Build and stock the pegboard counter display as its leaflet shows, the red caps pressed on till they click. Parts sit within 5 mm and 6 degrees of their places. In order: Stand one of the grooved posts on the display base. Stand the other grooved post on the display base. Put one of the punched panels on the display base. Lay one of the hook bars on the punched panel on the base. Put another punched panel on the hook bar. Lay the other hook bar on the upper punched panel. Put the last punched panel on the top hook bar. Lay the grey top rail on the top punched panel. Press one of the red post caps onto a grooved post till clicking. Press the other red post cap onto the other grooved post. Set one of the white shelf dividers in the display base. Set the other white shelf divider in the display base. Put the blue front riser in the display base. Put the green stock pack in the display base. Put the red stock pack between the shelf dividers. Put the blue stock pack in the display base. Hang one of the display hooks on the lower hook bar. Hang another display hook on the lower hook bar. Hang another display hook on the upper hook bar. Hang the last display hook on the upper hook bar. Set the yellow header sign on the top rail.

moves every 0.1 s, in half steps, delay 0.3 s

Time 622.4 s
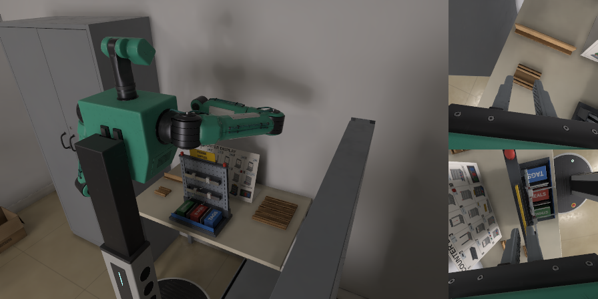C528 R467676588502600496448497415011e546628544 L388733638500589545596512476032e322707551

R596526469481520489500e527472445
R593536476483520488500e524478449
R588544480484518490500e518498454
R584554480487518491500e514512456
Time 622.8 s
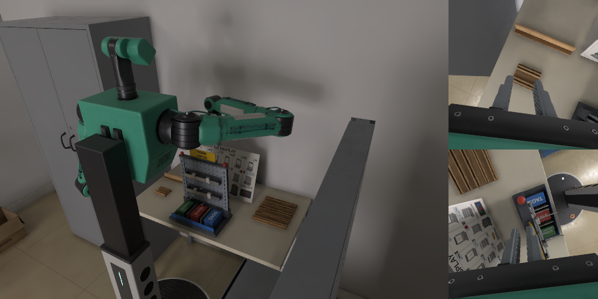C528 R488677581507598480435490425011e553624532 L388732638500589545596512476032e322707552

R576562479489518492500
R568570476489518492500
R560576473489518492500
R553578472491518491500
